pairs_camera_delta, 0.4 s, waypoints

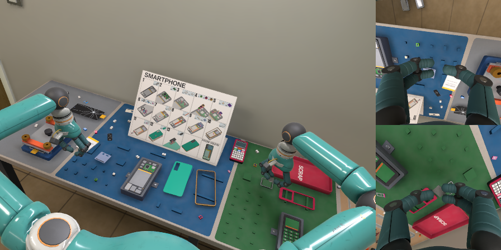R 308 203 1022, -10 75 65, -56 -58 59, 13, tips 0 -16 130, 12 14 131, -12 14 131. L -409 101 1015, 0 79 62, -96 -18 23, 14, tips 0 16 130, 12 -15 131, -12 -15 131. Base. Camera 881, 9 -76 -65

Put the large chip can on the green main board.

R: position x=-144 y=-26 z=+9 rotation rx=-0.5 ry=+1.4 rz=+2.3 grip=-13 thumb thumb_x=+0 thumb_y=+3 thumb_z=-2 index index_x=+0 index_y=-3 index_z=-1 middle middle_x=+0 middle_y=-3 middle_z=-1 | L: position x=+0 y=+0 z=+0 grip=+1 thumb thumb_x=+0 thumb_y=+0 thumb_z=+0 index index_x=+0 index_y=+0 index_z=+0 middle middle_x=+0 middle_y=+0 middle_z=+0 | base forward=+0 left=+0 turn_left=+0.0
